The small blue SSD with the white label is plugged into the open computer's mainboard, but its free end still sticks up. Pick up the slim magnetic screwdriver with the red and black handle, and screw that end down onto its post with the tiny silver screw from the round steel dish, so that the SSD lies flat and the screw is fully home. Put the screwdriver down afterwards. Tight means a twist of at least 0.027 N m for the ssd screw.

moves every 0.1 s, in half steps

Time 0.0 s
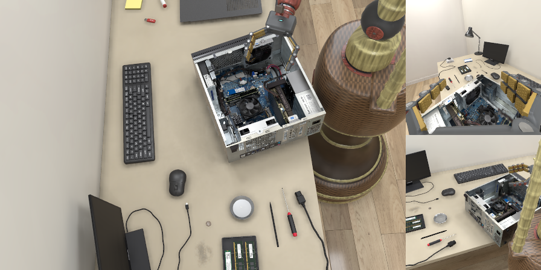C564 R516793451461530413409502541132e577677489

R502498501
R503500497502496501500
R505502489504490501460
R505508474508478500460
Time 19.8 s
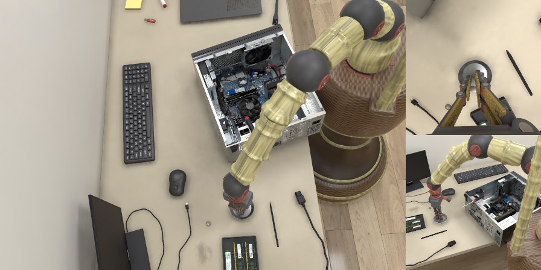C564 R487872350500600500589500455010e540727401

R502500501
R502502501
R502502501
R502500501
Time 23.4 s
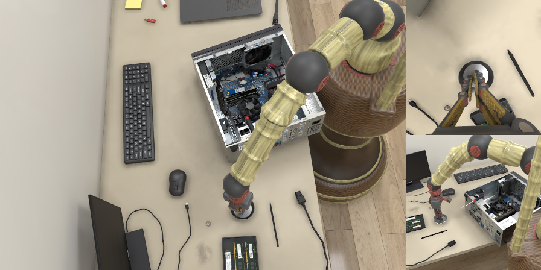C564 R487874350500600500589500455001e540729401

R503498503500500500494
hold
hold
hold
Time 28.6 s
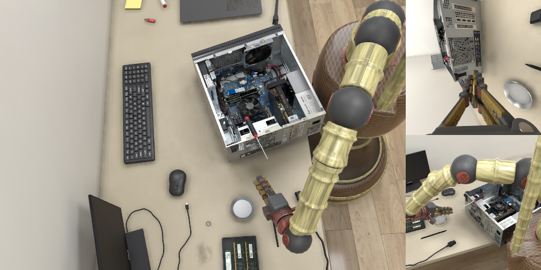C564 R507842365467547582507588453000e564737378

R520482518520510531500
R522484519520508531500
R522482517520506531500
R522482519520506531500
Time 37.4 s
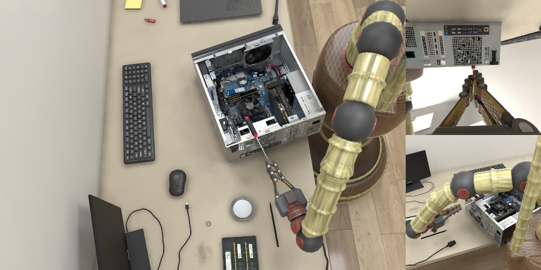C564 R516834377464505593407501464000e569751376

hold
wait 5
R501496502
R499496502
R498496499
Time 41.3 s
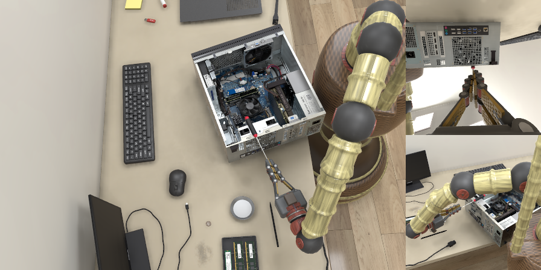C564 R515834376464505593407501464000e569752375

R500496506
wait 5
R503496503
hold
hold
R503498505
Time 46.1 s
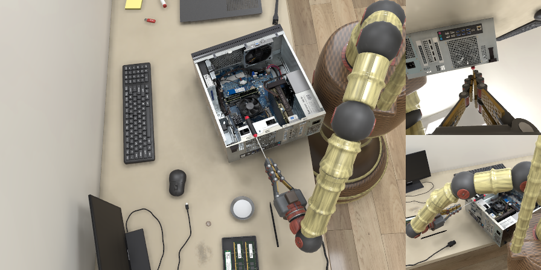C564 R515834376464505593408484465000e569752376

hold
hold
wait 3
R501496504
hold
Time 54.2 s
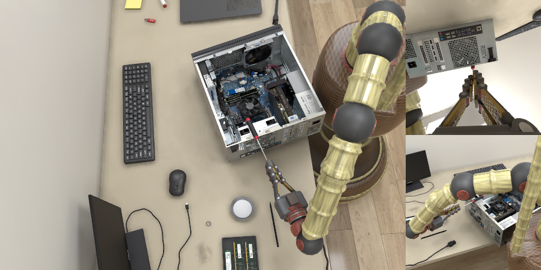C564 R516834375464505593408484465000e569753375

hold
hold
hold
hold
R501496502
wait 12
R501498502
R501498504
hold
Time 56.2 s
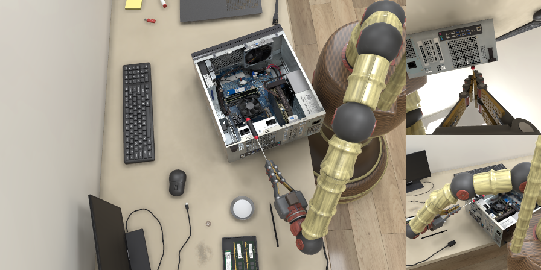C564 R515834375464505593408484465000e569753375

R503496505
R503496505
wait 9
R502496501
hold
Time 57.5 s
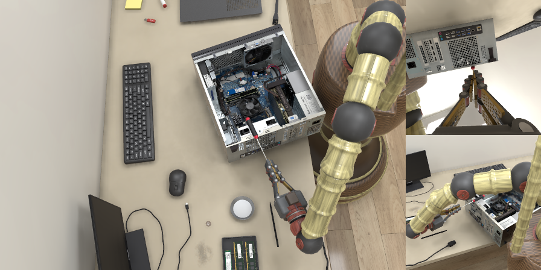C564 R515834375464505593408484465000e569752376

hold
R504496501
hold
hold
R502496501
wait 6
R504496501
hold
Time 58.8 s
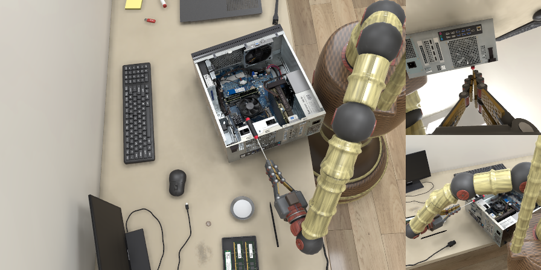C564 R516834375464505593408484465000e569752375

R504496499
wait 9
R501496502
hold
R501496504
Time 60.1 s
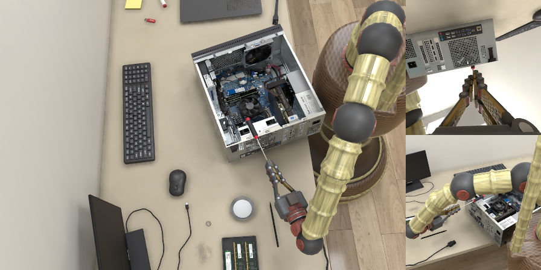C564 R516834375464505593408484465000e569753375

hold
R501496504
hold
hold
R503496503
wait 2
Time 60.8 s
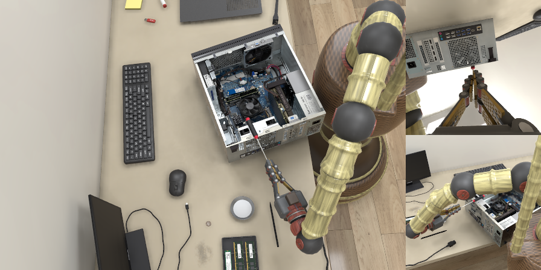C564 R515834375464505593408485465000e569752376

hold
hold
hold
R501496502500500500510
R501496502500500500506
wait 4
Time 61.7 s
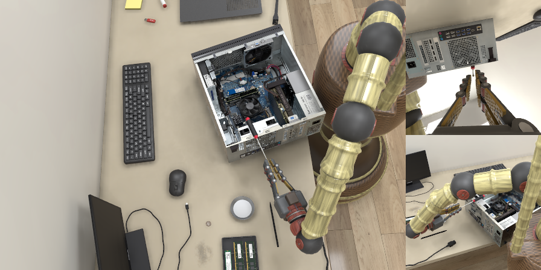C564 R515834375464505593408485465012e569752376

hold
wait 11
R504498499
R506496495
R507492492499500498500
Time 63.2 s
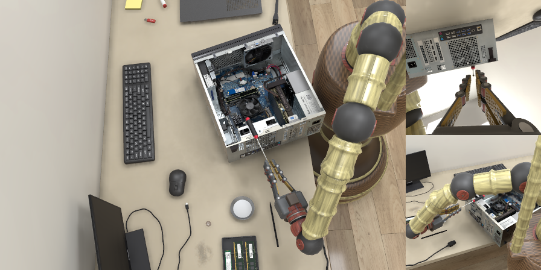C564 R516834374464505593408485465012e569753375

R507484490496500493500
R507472492490500485500
R504462495485502479522
R501454504480502475500
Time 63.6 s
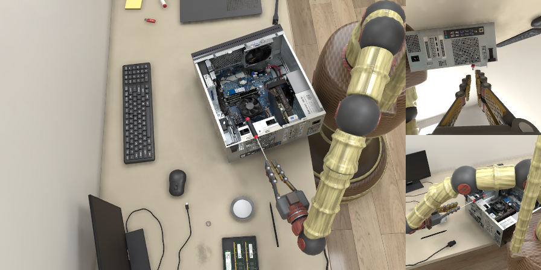C564 R516829373466517592406493466012e570745377

R499456512478502475500
R494460519473500478500
R492466527470500481500
R488468534467500484500
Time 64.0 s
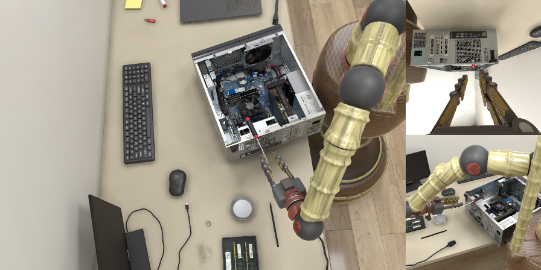C564 R515822377469539587406501466034e570725386

R488472540465502486500
R486474540464502488500
R488476540464502488500
R489480538464500488500
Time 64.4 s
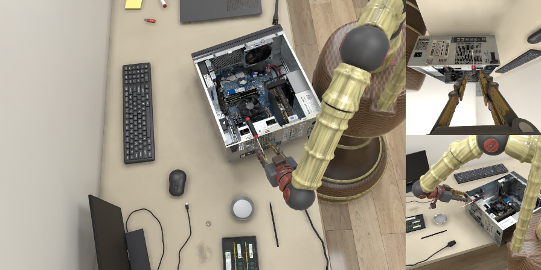C564 R512817385475563574406501467034e570707401

R489484538464500488500
R487488538466500488500
R487492538466500488500
R489496538465502486500
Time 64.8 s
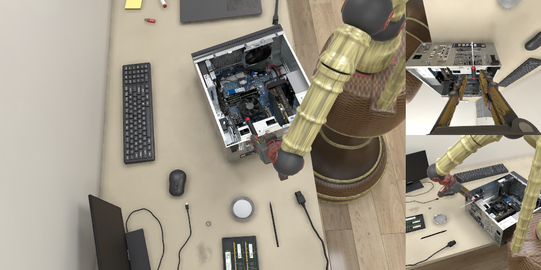C564 R509816393480581555406500466034e571694417

R488496540465502486500
R488496542465500486500
R488496540466500488500
R489502538466500488500
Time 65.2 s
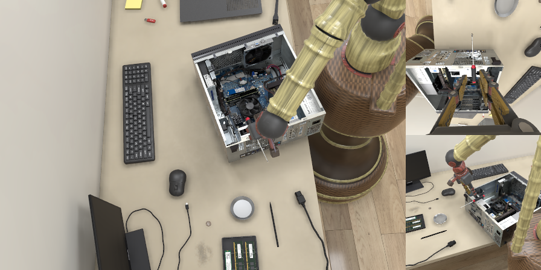C564 R506816402489594533406501466034e573686433

R487510538466500488500
R487522538465500486500
R489530538466502488500
R491530533472502490500
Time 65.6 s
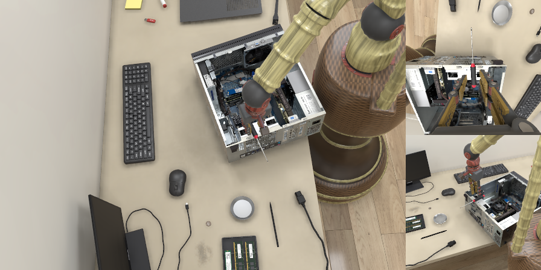C564 R503822409498600509406501467034e571683444

R493524525477500493500
R496512513487500496500
R502504509494500498500
hold
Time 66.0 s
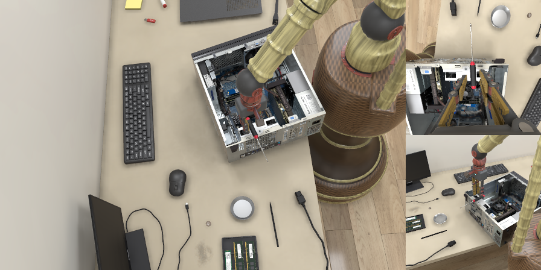C564 R502825412501600500406501466034e569684447

hold
hold
R501504502
R501514502
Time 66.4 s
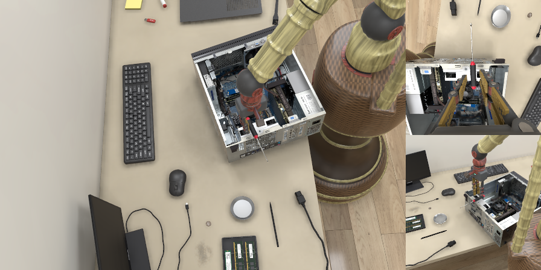C564 R502826412500600500406501466034e569684447

R503524503
R504526501
R504520501
R504512501
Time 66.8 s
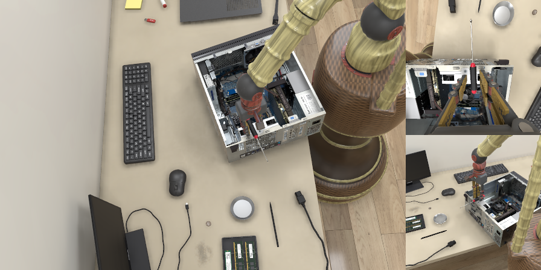C564 R502831412501600501406501466034e566686446

hold
hold
R501496502
R501498502499500502479
hold
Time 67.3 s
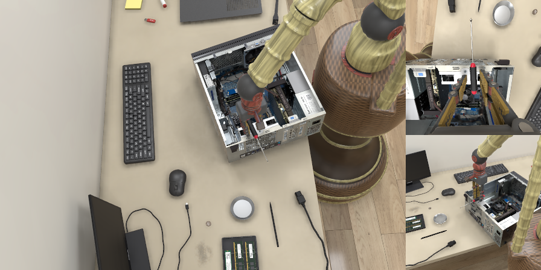C564 R502832412500600500406500466034e566686446

hold
hold
hold
hold
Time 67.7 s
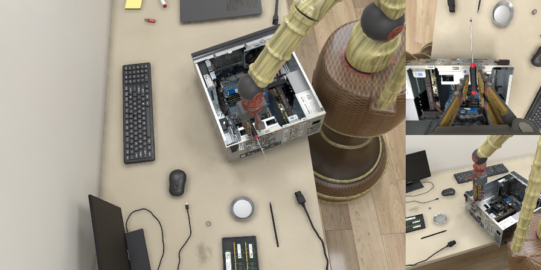C564 R502832412500600500406500466018e566686446

hold
hold
R502496501500500500495
hold
hold
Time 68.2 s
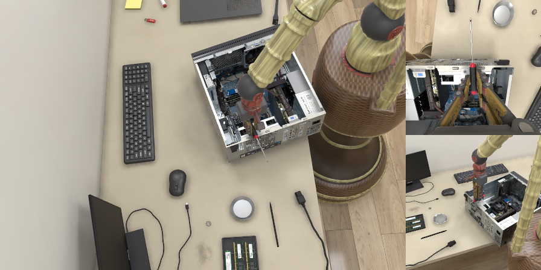C564 R502832412500600500406500466017e566686446

hold
hold
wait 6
R503492503
R503486503
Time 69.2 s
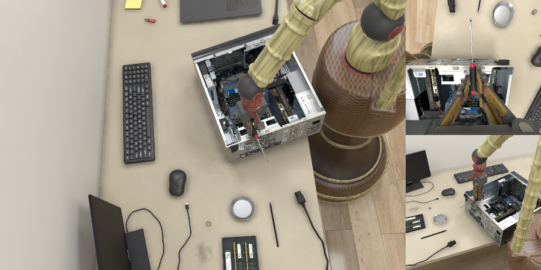C564 R502831412500600500406500466016e566686446

R502480501500496500500
R502478501500488500500
R502478501500478500500
R502482501500466500500
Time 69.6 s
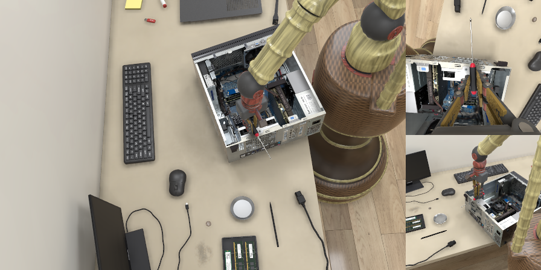C564 R502827412500600500410500456016e568685447

R502486499500454500500
R504492499498442499500e500506500
R504494499498432499500e499506498
R504494501501430498500
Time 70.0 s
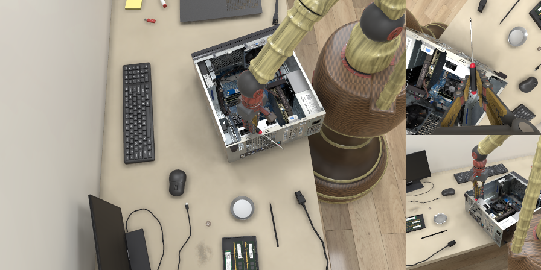C564 R502827411500600500437500422016e569685447

R502492499500430500500
R502496499500428500500
R502496499500428500500
R502494499500428500500
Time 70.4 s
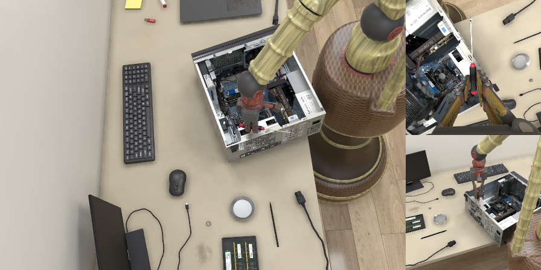C564 R502826411500600501483501401016e569684447

R504494499498430499500
R504494499498430499500
R502494501500428500500
R502496499500428500500
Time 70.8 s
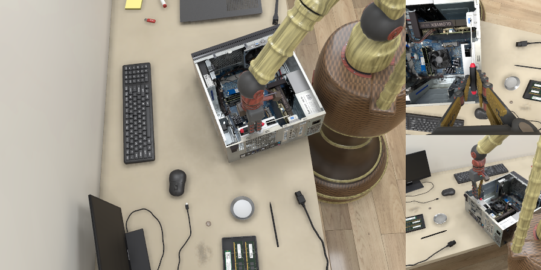C564 R502826410500600500534500406016e569684447

R502498499500428500500
R504498499500428500500
R504498499498428501500
R504498499498428501500
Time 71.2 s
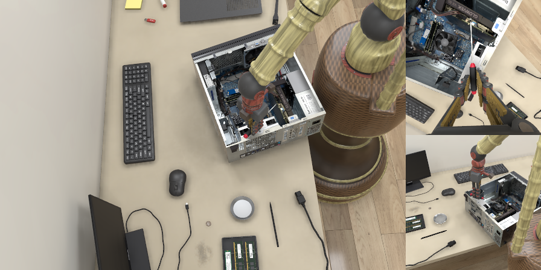C564 R503826410500600500576500435016e569684446

R504498501500428500500
R502498501500428500500
R502498499500428500500
R502498499500428500500
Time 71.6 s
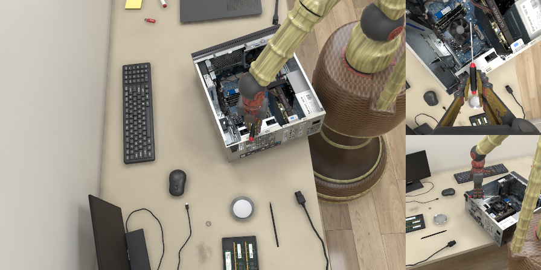C564 R503826409500600500598500481016e569684446

R504500499500430500500
R504502499500438500500
R504504499500446500500
R502508501500460500500
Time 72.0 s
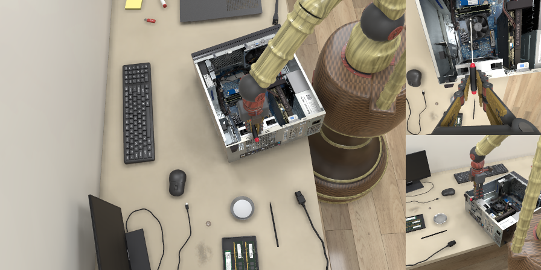C564 R503828409500600500597500524016e568684445

R502510501498472499500
R504510501
R503508503499496502500
R501504502
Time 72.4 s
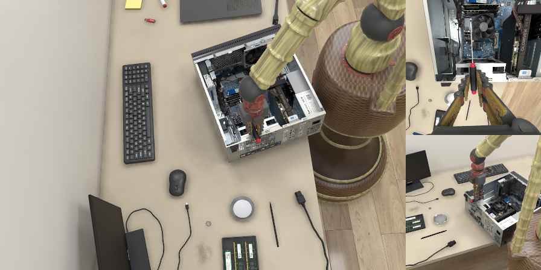C564 R503830409500600500595500533016e567686445

hold
hold
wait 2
R505498497
R506500493
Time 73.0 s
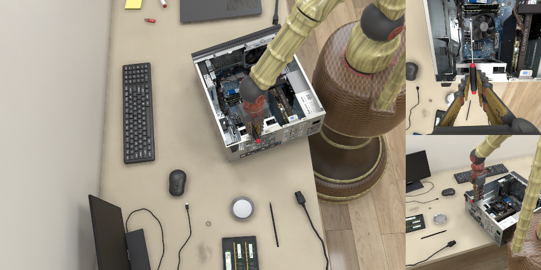C564 R503831409500600500595500532016e567686445

R507500492500498500500
R506500493
R503500497
R502502501500500500517
